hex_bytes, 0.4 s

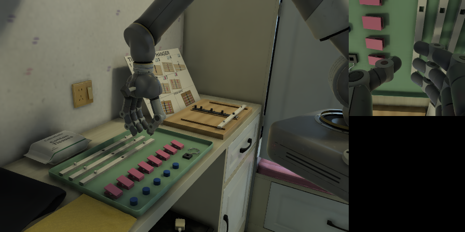R -85 331 794, 1 100 0, -86 1 51, 18, tips 0 -21 176, 30 19 178, 0 20 178, -30 19 178. Base. Camera 418, 1 34 94, 100 -2 0

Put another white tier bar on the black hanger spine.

B0B9108DF7E081180DE20800800800800800800800800800800800800800800800
